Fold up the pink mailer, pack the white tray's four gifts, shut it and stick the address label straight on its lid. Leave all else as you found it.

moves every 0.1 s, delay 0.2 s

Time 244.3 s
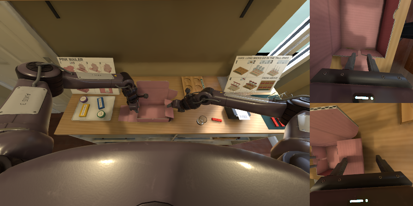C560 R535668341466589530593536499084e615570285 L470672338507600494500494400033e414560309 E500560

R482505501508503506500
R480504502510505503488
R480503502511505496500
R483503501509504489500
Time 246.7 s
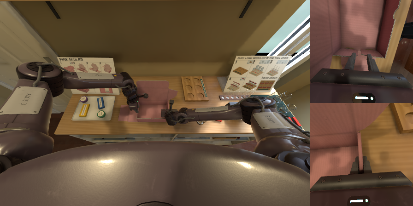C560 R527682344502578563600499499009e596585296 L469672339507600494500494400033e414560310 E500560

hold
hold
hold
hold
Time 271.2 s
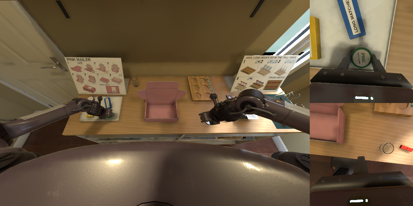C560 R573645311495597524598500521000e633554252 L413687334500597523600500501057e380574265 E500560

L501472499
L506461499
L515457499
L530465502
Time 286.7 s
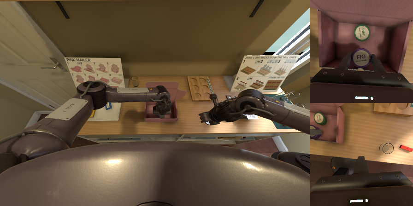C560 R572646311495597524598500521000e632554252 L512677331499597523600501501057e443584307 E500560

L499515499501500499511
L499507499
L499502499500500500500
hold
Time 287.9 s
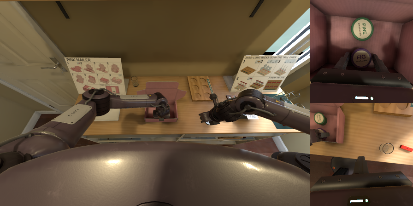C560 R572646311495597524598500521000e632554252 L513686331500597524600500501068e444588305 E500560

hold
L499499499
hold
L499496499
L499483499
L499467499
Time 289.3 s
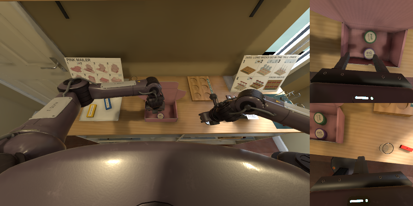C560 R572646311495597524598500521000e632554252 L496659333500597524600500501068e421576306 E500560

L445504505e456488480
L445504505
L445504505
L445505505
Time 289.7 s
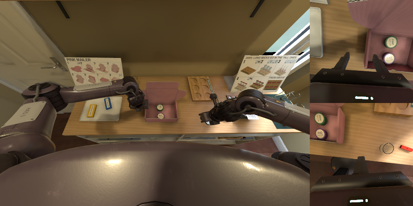C560 R573646311495597524598500521000e633554252 L472661336500597524600500502068e402572297 E500560

L445507504
L445508504
L445508503
L446507503e481488476
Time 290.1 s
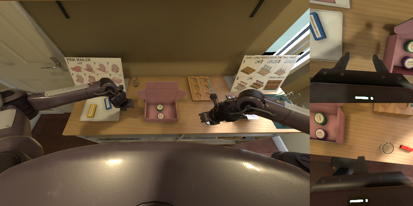C560 R573646311495597524598500521000e633554252 L448664338500597524600500502068e387568283 E500560

L446508502e484487479
L446508502500499500500
L445507503
L445507503
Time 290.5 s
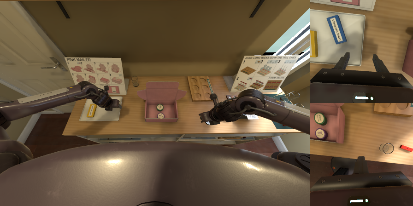C560 R573646311495597524598500521000e633554252 L428667340500597524600500502068e381564275 E500560

L446508502
L446508502
L446507503
L448507502
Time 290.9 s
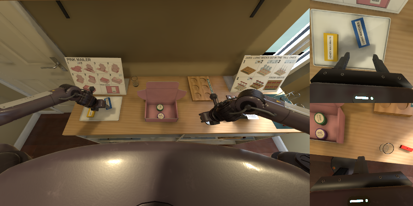C560 R573645311495597524598500521000e633554252 L404670341500597524600500503068e377561267 E500560

L455506502
L465504502e502500505
L480502500
hold
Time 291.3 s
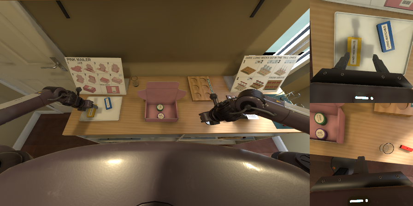C560 R573645311495597524598500521000e633554252 L379674343500597524600500503068e377561266 E500560

hold
hold
hold
hold
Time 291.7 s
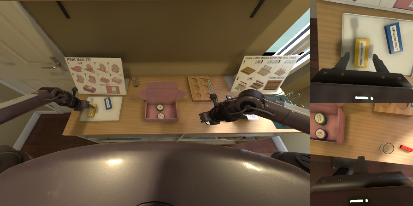C560 R573646311495597524598500521000e633554252 L376675343500597524600500502068e377561266 E500560

L501500499
L502500499
hold
hold
hold
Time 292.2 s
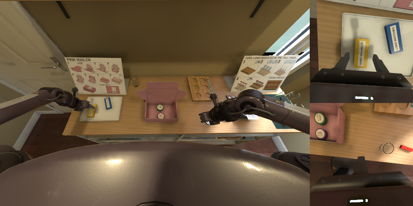C560 R573646311495597524598500521000e633554252 L376675343500597524600500503068e377561266 E500560

L500507498
L500515498
L501520499
L501520499500499500460
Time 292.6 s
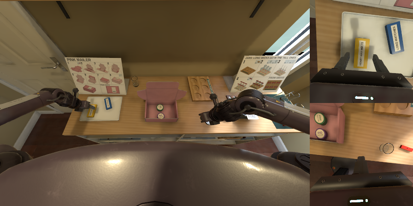C560 R573646311495597524598500521000e633554252 L376677342500597524600500503068e377562267 E500560

L500517499500499500460
L500513499500500500460
L501506499
hold
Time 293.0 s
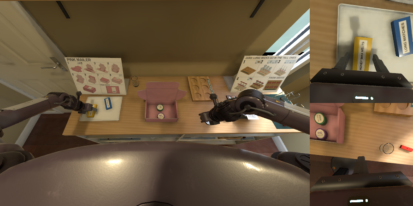C560 R573646311495597524598500521000e633554252 L376686342500597524600500503068e380568270 E500560

L501499499501500501460
L501499499501500500490
L501499499500500500490
L500499500500500500490
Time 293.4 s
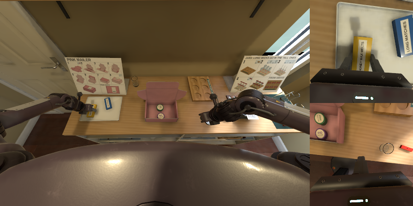C560 R573646311495597524598500521000e633554252 L376687342499597524600500503049e380568270 E500560

hold
hold
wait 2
L501486498
L502471498
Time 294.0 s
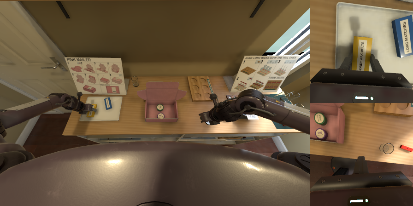C560 R573646311495597524598500521000e633554252 L376687342500597524600500503049e380568270 E500560

L508460499
L518457498
L533467497
L547481496
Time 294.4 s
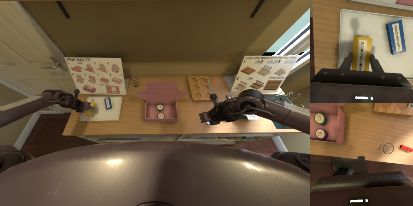C560 R573646311495597524598500521000e633554252 L378676342499597524600500503049e377562266 E500560

L554491496500501500500e503499510
L555494497
L556495497
L555496495
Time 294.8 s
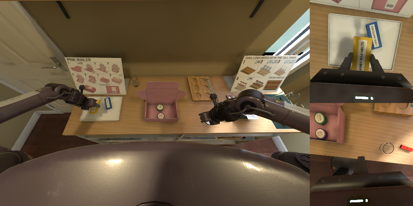C560 R573646311495597524598500521000e633554252 L399666341499597524600500502049e376559266 E500560

L555495494
L555495495499501500500
L555495496
L555496496e520510530
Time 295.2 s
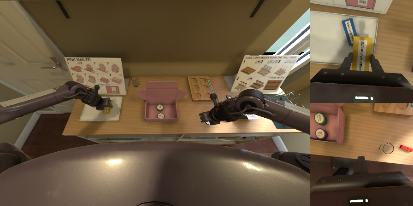C560 R573645311495597524598500521000e633554252 L423664340500597524600500502049e380563274 E500560

L555496496e523510531
L554495496e526511531
L554495496e530513531
L555495497e535513531
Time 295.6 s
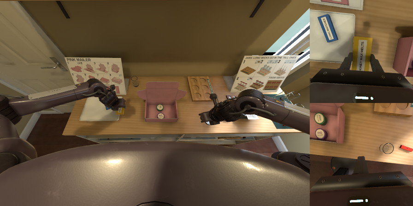C560 R573646311495597524598500521000e633554252 L447663338500597523600500502049e390568286 E500560

L554496499e540512530
L554497501e543510529
L554497502e546510526
L554497501501501500500e548507523
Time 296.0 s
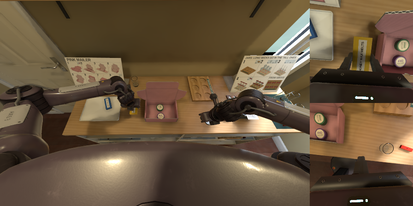C560 R573646311495597524598500521000e633554252 L471661338499597523600500502049e406573300 E500560

L554497501
L554496501
L554496501
L553497501
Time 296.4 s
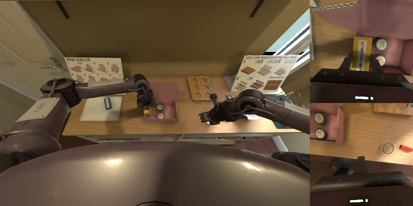C560 R573646311495597524598500521000e632554251 L492661339499597524600500501049e422575307 E500560

L553497501
L550498501e553496501
L537506501
L522514500
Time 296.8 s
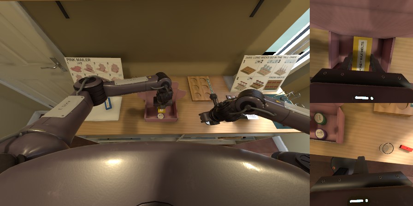C560 R572646311495597524598500521000e632554252 L516660340499597524600500501049e445577310 E500560

L509512499
hold
hold
hold
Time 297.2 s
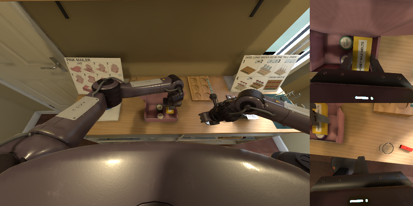C560 R572646311495597524598500521000e631554252 L528664341499597524600500501049e457578309 E500560

hold
hold
hold
L498499499
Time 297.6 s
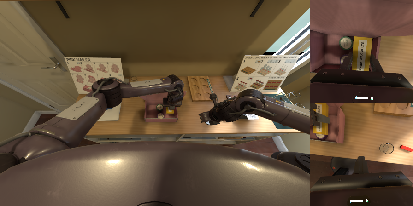C560 R572646311495597524598500521000e632554252 L528664341500597524600500501049e458578309 E500560

hold
hold
hold
hold
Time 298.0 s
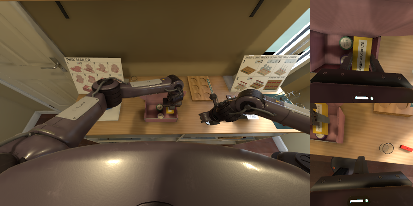C560 R572646311495597524598500521000e632554252 L528664341500597524600500501049e457578309 E500560

L499509498
L499520498
L499528499
L499532500
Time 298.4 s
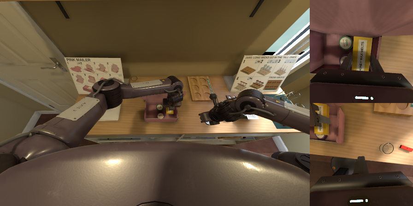C560 R572646311495597524598500521000e632554252 L528667341500597524600500501049e458578308 E500560

L499532498
L499528498
L499521499
L499515499500500500510
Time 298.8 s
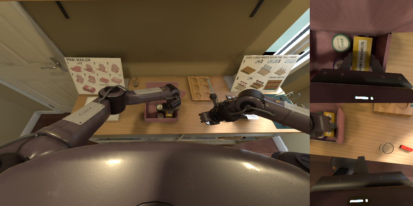C560 R572646311495597524598500521000e632554252 L528681341499597524600500501049e461584305 E500560

L499507499
hold
hold
hold
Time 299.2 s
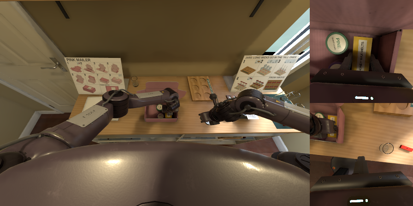C560 R572646311495597524598500521000e632554252 L528687341499597524600501501049e463587302 E500560

hold
hold
hold
hold
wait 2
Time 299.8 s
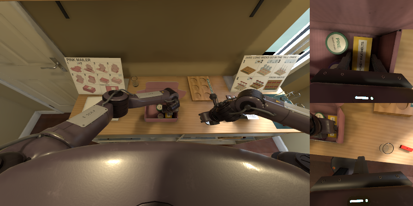C560 R572646311495597524598500521000e632554252 L528687341499597524600501501059e463587302 E500560

hold
hold
hold
L498499499
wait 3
L498484499500499499500e498492506
L498468499500498499500e493486511
L498457499500497500500
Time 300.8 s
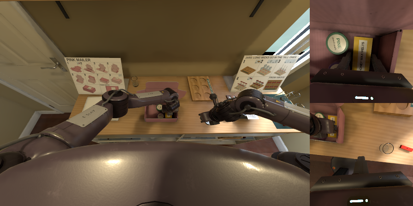C560 R572646311495597524598500521000e632554252 L527686341499597524600500501059e462585304 E500560

L496452498500496500500
L485454498500496500500
L472462498500496501504
L458478497500495501500e465493506
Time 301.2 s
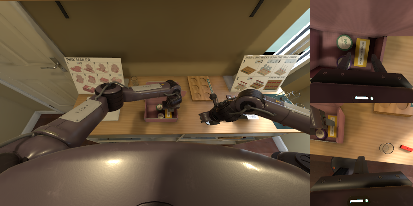C560 R572646311495597524598500521000e632554252 L527670341499597524600499505059e458581307 E500560

L449493496500496500500e456497502
L446501496499496500500
L446502497499496500500
L447502497500497500500
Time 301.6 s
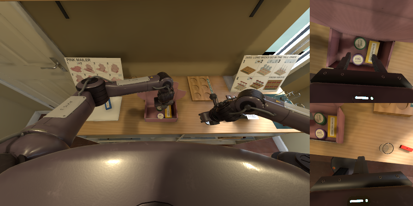C560 R572646311495597524598500521000e632554252 L511659340497597524599500511063e441578310 E500560

L447502496500497500500
L448502496500496501500e457494486
L448502496500496500500e459491484
L447502497500497500500
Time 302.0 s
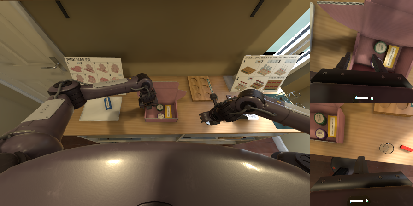C560 R572646311495597524598500521000e632554252 L485660339496597524598500517063e416577303 E500560

L446503499500497500500
L448504503500496500500
L449506507500496500500
L451508512500496500500
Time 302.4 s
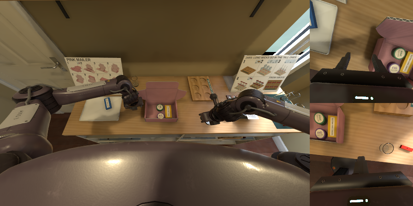C560 R573645311495597524598500521000e632554252 L462662339495597524597500523063e398573293 E500560

L452510516500496500500e483490486
L452510518500497500500e488492489
L452510518500497500500e490495490
L452511517500496500500
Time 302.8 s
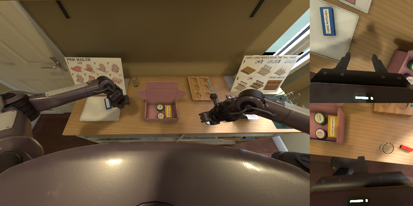C560 R573646311495597524598500521000e633554252 L441666345493597523596500528063e390570286 E500560

L453510518500496500500
L454510518500497500500
L454510517501497500500
L460508514501497500500
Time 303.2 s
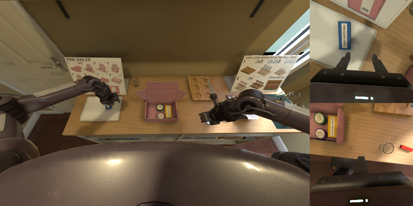C560 R573645311495597524598500521000e633554252 L423670352492597522594500533063e387569283 E500560

L469506511500498500500
L483503506
hold
L501499499501499501500
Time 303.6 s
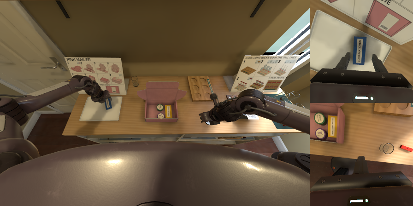C560 R573645311495597524598500521000e633554252 L405674359492597522593500537063e387570282 E500560

L501499498
L500499498500500500500
hold
hold
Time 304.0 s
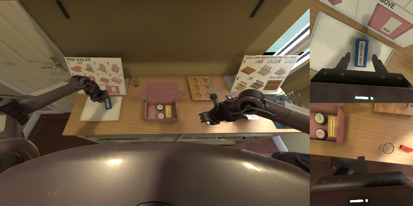C560 R573645311495597524598500521000e633554252 L404675359491597522593500537063e387570282 E500560

hold
hold
L501499499
L502499499
hold
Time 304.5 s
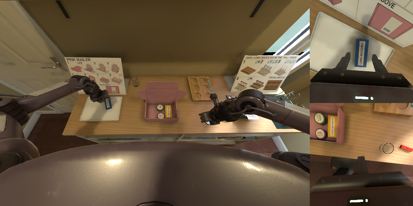C560 R573645311495597524598500521000e633554252 L404675359491597522593500537063e387570282 E500560

hold
hold
L499507499
L499515500e508505508
L499520499
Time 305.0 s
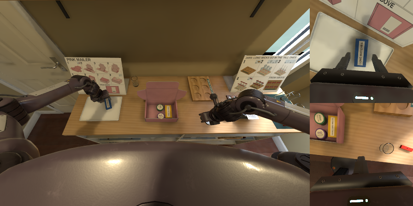C560 R573645311495597524598500521000e633554252 L404675359491597522593500537063e388570283 E500560

L500520500501500500460
L500518499500500500460
L500513499500500500460
L500506499
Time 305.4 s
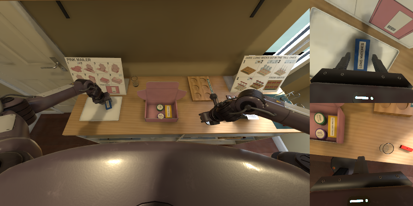C560 R573646311495597524598500521000e633554252 L404683359491597522593500537063e390573284 E500560

L501502498500500500460
L500499498500500500460
L500499498500500500490
L500499499501500500490
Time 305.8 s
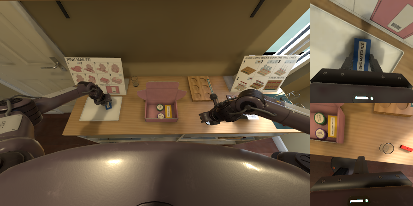C560 R573646311495597524598500521000e633554252 L404687359491597522593500537044e392575285 E500560

L500499500501500500490
L500499499500500500500
hold
hold
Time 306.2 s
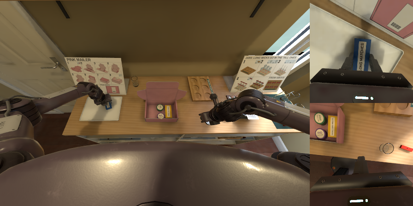C560 R573646311495597524598500521000e633554252 L404687359491597522593500537044e392575285 E500560

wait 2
L500487499500502500500
L501474499500504500500
L505463497500505500500
L513458494500507500500
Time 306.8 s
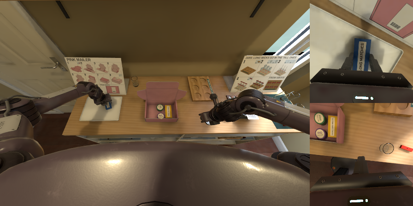C560 R573646311495597524598500521000e633554251 L404683359492597523594500535044e390572284 E500560

L527466489500508500500e492485496
L539478483500508500500e497491500
L547487480499508500500e502498504
L549492480499507500500e505502507
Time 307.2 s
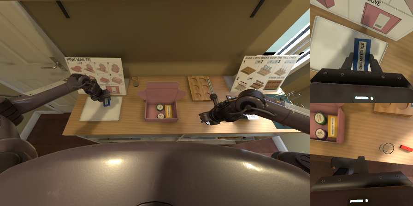C560 R573646311495597524598500521000e633554252 L410669357494597524596500526044e386567281 E500560

L549495480500507500500
L548495480500507500500
L548494480500507500500
L548494480500507500500
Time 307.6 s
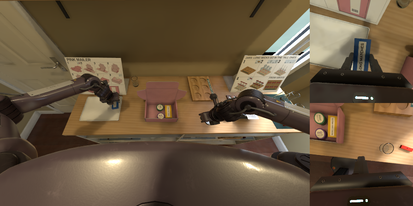C560 R573646311495597524598500521000e633554252 L434665348496597524599500514044e387567284 E500560

L549494482500507499500e518506518
L550494485500506499500e523506522
L550495490500504500500
L550496494
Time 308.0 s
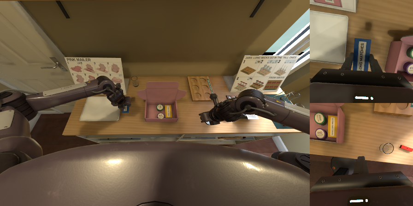C560 R573646311495597524598500521000e633554252 L455662340499597524600500504044e395571291 E500560

L551495498
L552495500
L551495501e546504523
L547497500
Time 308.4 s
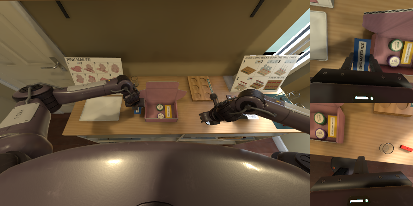C560 R573646311495597524598500521000e632554252 L478660339500597524600500501044e412575302 E500560

L534506500
L519514500
L507511499
L501504499
